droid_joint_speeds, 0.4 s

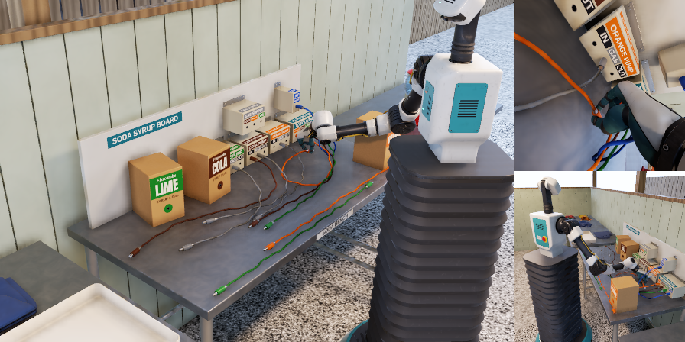R joints -3 40 77 -2 -60 43, 353 -626 35, -24 -30 -92, 74 -67 2, 2, tips 15 35 124, 16 59 125, 6 44 65, -9 40 58, -21 40 52. Torso joints 432. Base. Camera 630 1645 1053, -2 -90 -44, -100 2 1

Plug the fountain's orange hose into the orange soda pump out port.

[-0.08, 0.05, 0.25, 0.06, 0.01, -0.57, 1.00, 0.000, 0.000, 0.000, 0.000, 0.000, 0.000, 0.000, 0.003, -0.005, -0.002, 0.000, -0.001, -0.001, 0.003, -0.002, 0.000, 0.000, 0.000, 0.000]
